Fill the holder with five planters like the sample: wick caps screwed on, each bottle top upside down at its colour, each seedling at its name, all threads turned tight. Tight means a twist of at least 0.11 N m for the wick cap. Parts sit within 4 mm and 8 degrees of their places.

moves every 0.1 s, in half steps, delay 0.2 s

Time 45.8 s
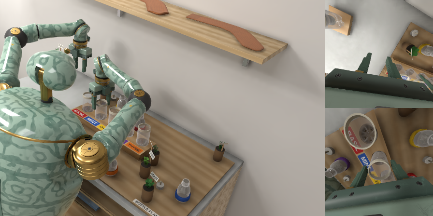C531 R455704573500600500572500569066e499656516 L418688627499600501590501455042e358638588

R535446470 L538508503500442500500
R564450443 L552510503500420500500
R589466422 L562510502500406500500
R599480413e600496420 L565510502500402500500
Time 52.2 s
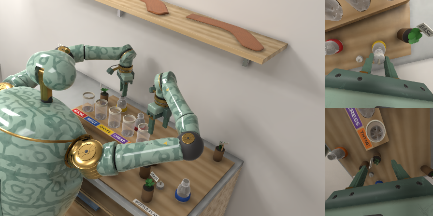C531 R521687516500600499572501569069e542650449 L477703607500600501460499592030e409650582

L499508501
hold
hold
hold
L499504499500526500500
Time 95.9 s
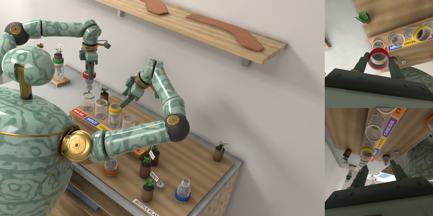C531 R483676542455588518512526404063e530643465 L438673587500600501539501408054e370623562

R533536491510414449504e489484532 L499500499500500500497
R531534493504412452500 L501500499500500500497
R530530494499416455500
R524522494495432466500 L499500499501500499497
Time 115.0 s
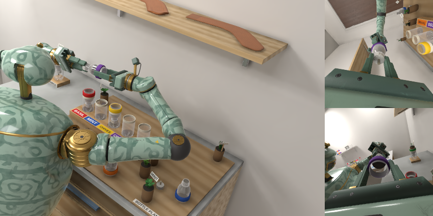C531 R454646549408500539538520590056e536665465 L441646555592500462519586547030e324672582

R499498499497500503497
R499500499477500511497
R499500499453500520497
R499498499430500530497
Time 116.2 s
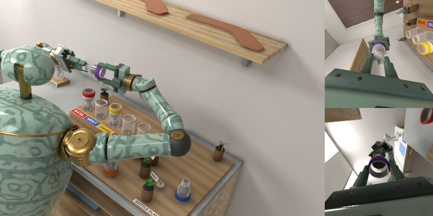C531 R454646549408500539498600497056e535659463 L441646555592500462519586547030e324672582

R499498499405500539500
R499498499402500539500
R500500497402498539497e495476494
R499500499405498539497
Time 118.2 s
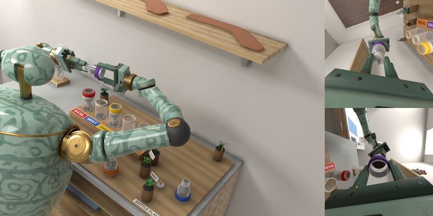C531 R454646549408500539494401487055e531646460 L441646555592500461519586546030e324672582

R499498499500500500497
R499498499500500500497
R500498497499500501497
R501500499499500501497
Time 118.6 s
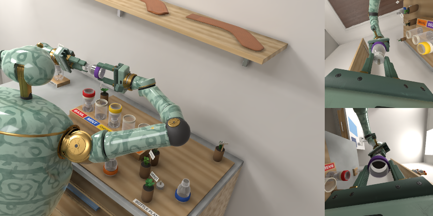C531 R454646549408500539494401486055e531646460 L441646555592500461519586547030e324672582

R500500500497500503497
R499498499490500504497
R499498499489500505500
R499498499493500504497
R499500499497500503497
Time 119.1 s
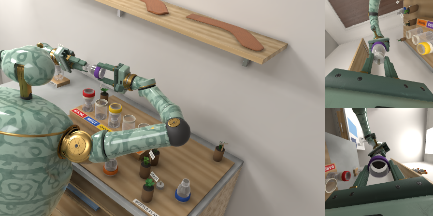C531 R454646549408501539496401491055e531646460 L441646555592500461519587546030e324673582

hold
R499498499499500501497
R499498499497500500497 L500498500501500499518
R499498499497500500497
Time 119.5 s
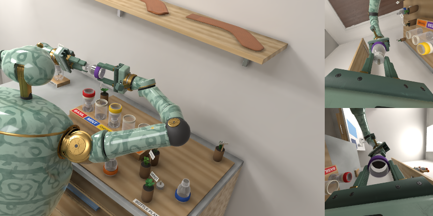C531 R454646549408500539497400492054e531646460 L441646555592500461519587546030e324672582

R499500499499500501497
R501500499500500500497
R501498499500500500497
R499498499500500500497
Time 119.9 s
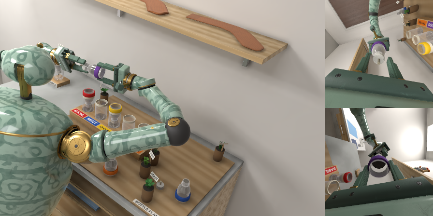C531 R454646549408500539497400493054e531646460 L441646555592500461519587546048e324673582

R499498499500500500497
R499500499500500500497 L499500499
R500500500500500500497
R499498499500500500497 L493500501494500503500
R499498499500500500497 L479498506483500508500
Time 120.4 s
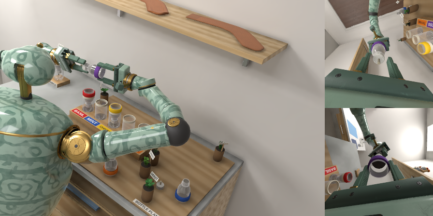C531 R454646549408500539497400493054e531646460 L441646555592500461519586547048e324673582

R503504497506498492497 L458504517467498520500
R510512499515498475497 L438514528452498537500
R521522499527494453497e497492500 L424532539449494556505
R531530498539488433497e497492503 L418554544459488576500
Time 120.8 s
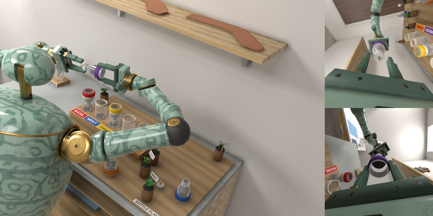C531 R454646549408502539495400492054e531646460 L437647557592502462513593535048e319673580

R542538499546482421497e494486508 L414570548470482591504
R545540499548472414497e492482518 L412576549477476595500
R548542499544462412497e492482529 L409578552483468596504
R551542499540454414497e488476534 L406576555490460594500
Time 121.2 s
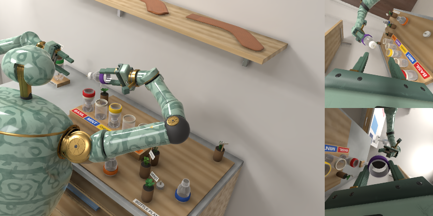C531 R461652549412532536456418465054e530644460 L420657566586536465462593503057e306663573

R550538497535446418497e483470535 L406572555496454592504
R551536496529438420497e482472539 L405570556501448589500
R553536495521434423497e479470542 L409564552507446581503
R554536496514426424497 L415558550513448573500
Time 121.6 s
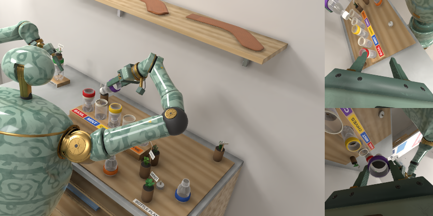C531 R471661548435571526438470427054e528639467 L400673577553582478416549476065e305651570

R553532495507424431497 L429544539515458557500
R551530493499422435497e470468539 L450530528514470541500
R546526493493430443500e473476536 L470516517510482526500
R534518495490446460500
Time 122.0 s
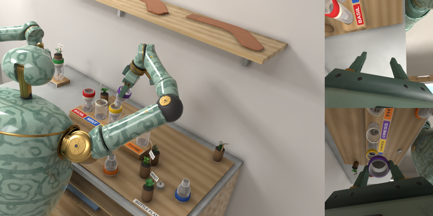C531 R483669548470595511478505403054e523632475 L382685587512599495416507446068e308643568

R521510496491466476500
R507504496496484490497 L500500500501500501500
R500500497500496497497
R500498500500500500497 L501500499
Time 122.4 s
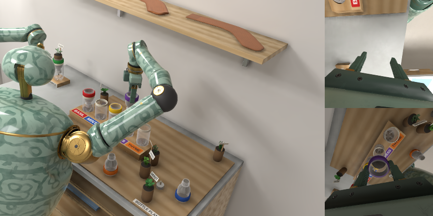C531 R491673547499600499521499402054e518627481 L378687589500600500420501440068e310641568

R500498500500500500497
R499500499500500500497
R497514497501500499497
R497536497503500497497
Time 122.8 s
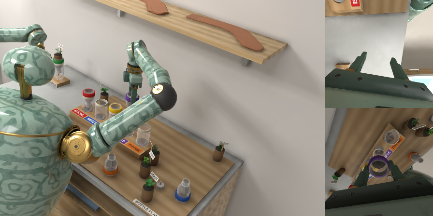C531 R491673547500600499521499402054e518627481 L378688589500600501420500439068e310641569

R497558497502500496497
R499574499500500497497
R499574499500500500497 L499498499
R501562499501500501497
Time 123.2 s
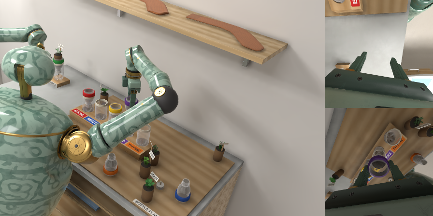C531 R491680547502600500521500402054e520630481 L379688589500600501420500439068e310641569

R500550497501500501497
R499538499500500500497
R499524499500500500497
R499510499500500500497
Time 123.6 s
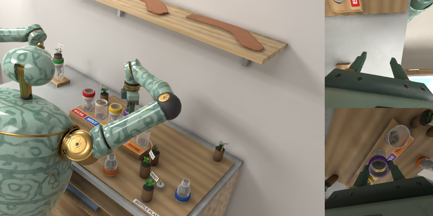C531 R491695546501600500521500402054e524638482 L378688589500600501420500439068e310641568

R500500497500500500497
R500498500500500500497
R500498500500500500497
R499500499500500500515
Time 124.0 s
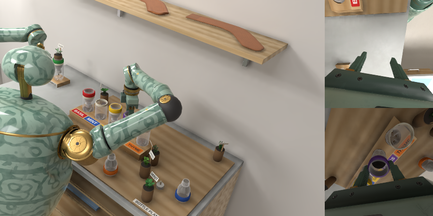C531 R491698546501600500521500402054e524639483 L378688589500600501420500439068e310641568

hold
hold
R500498500
R500486500
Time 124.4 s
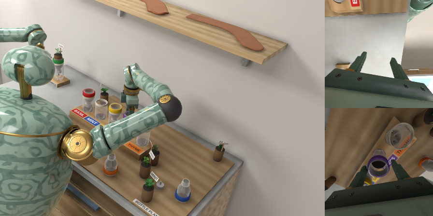C531 R491698546501600500521500402069e524639483 L378688589500600501420500439068e310641568

R499466499500496500500
R500456494500472500497
R503456492499436499500e491474487
R506468489497410500497e493480484
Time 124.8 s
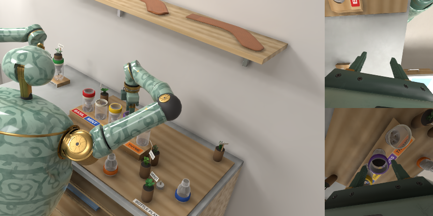C531 R490693546501600500525500403069e524637482 L378688589500600501420500439068e310641569

R505482487497398500497e499490484
R507496488499396501497e503500486
R507498488500394500497
R505500487500394500497
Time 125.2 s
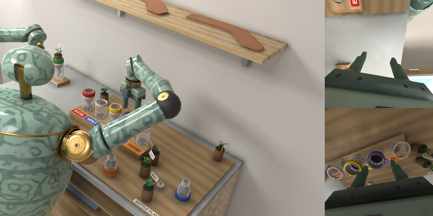C531 R492688544501600500579499438062e523634479 L378688589500600500420500439068e310641569

R505500487500394500497
R506500489499406501497
R505500490499428501497e507512499
R502500493500456500497e507512499
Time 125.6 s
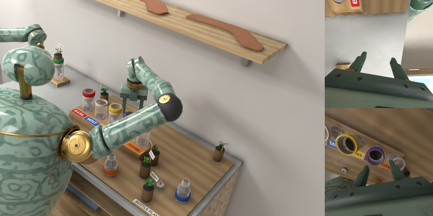C531 R493688542500600500599500511056e524634476 L378688589500600501420500439068e310641568

R500500497500480500497
R499498499500494500497
R500498500500500500497
R500498500500502500497
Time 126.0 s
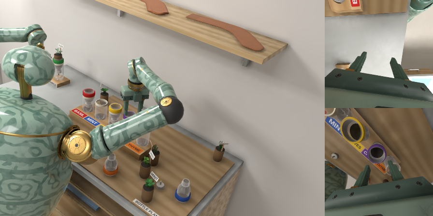C531 R494688541499600500592501538050e525636476 L378688589500600501420500439068e310641569

R500500500500502500497
R499500499500500500496
B499498498
B494491491
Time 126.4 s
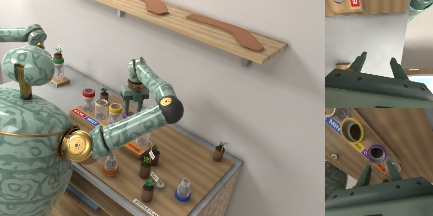C531 R494688541499600500593501537043e525636476 L378688589500600501420500439068e310641568

B488482481
B482473472
B477466465
B474461460
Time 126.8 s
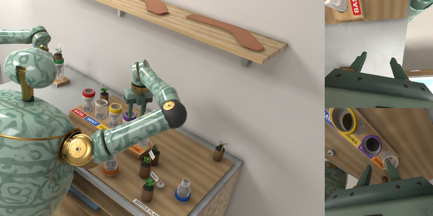C531 R502688529500600499594501533043e530636462 L389688583500600500417500444068e320641566

B472459457
B472460458
B475463462
B479468468
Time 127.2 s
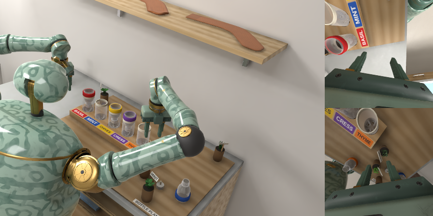C531 R519688501499600500597501523043e538636437 L413688567500600500412500453068e338641559

B484476475
B491486485
hold
hold
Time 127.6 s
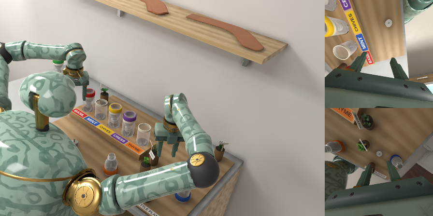C531 R530688477499600500599501514043e544636408 L430687552500600501408500461068e357641549

hold
hold
hold
hold
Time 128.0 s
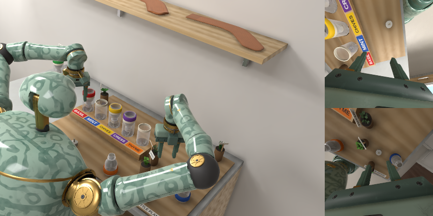C531 R530688477499600500599501514043e544636406 L430688552500600500408500461068e359641549

hold
R499522499
R499550499
R499584501
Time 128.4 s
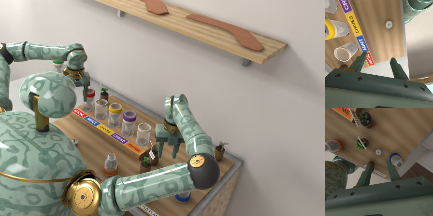C531 R530690477499600500599501514043e545637406 L430688552500600501408500461068e359641549

R497602503
R497592500
R497564500500500500500
R499532499
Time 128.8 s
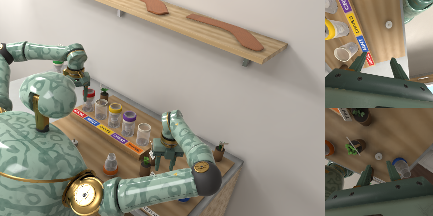C531 R529707477499600499599501514043e548643408 L430688552500600500408500461068e359641549

hold
hold
hold
hold
R499512499
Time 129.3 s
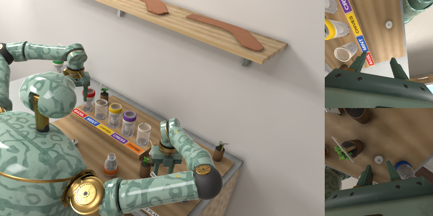C531 R529713477499600499599501514043e549647409 L430688552500600501408500461068e359641549

R499530499
R499548499
R499554499
R499548499e504514507
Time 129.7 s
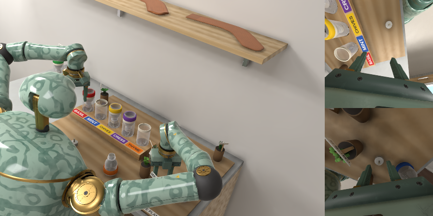C531 R529717477499600499599501514043e550649409 L430688552500600501408500461068e359641549

R499534499
R500516500
hold
hold
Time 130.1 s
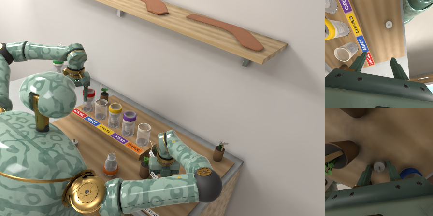C531 R529726477499600499599501514043e551652411 L430688552500600501408500461068e359641549

R499498499500500500494
hold
R499498499500500500494
hold
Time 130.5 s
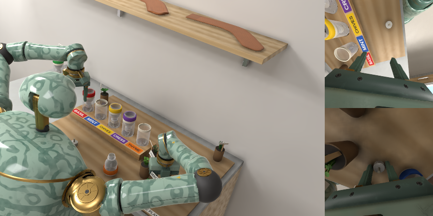C531 R529727477499600499599501514037e551653411 L430688552500600501408500461068e359641549

R500498500500500500494
hold
hold
hold
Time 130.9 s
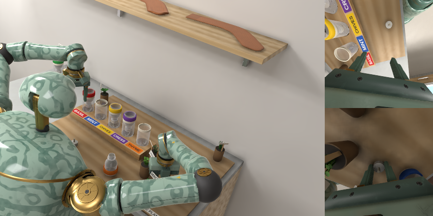C531 R529727477499600499599501514030e551652411 L430688552500600501408500461068e359641549

R499480499
R499456499
R501426499501498499500
R504406496500490500500
R519412491500460500500
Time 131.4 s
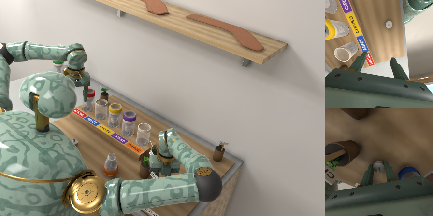C531 R529722477499600499599501514030e550651410 L430688552500600500408500461068e359641549

R533432483499428499500
R545458477499408499500
R546472476499402501500
R546480476499400501500
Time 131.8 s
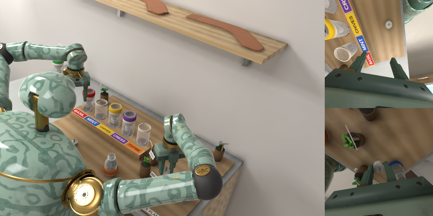C531 R533705475500600500591500541030e548644405 L430688552500600500408500461068e359641549

R546482476499402499500
R546482476500402497500e502514476
R543482479500408500500e503516480
R533488483500428500500e502510487
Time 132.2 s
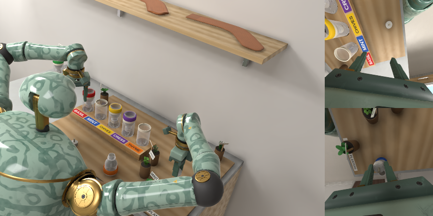C531 R543700470499600499542501591030e547643398 L430688552500600500408500461068e359641549

R520490489500452500500e500504492
R510494493499474499500e502506496
Re501504499
hold
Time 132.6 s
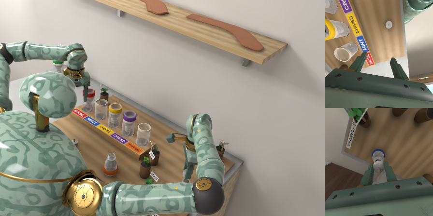C531 R550697467499600500490500600030e548646395 L430688552500600501408500461068e359641549

hold
R497516500
R497532500
R499536499
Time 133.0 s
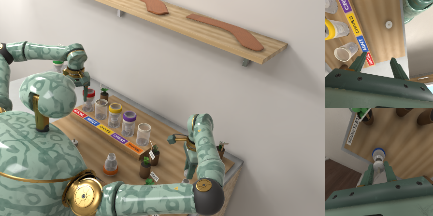C531 R551697467500600499486501599030e548647395 L430688552500600501408500461068e359641549

R499530499503500500500
R499524499
R499516499
R500510500
